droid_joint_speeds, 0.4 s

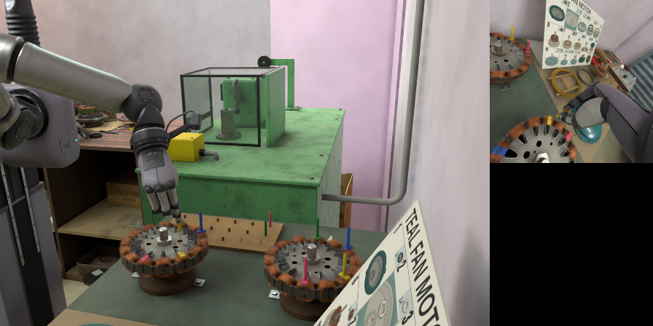R joints 155 48 13 104 85 65 -65, 510 -363 155, 17 10 -98, 28 -96 -4, 0, tips 13 29 104, 14 45 105, 5 37 61, -8 34 54. Torso joints 707. Base. Camera 712 -982 449, -13 94 -31, 99 13 -3

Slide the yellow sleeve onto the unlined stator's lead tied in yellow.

[-0.02, 0.01, -0.01, 0.01, -0.02, -0.02, 0.03, 1.00, 0.000, 0.000, 0.000, 0.000, 0.000, 0.000, 0.000, 0.000, 0.000, 0.000, 0.000, 0.000, 0.000, 0.000, 0.000, 0.000]
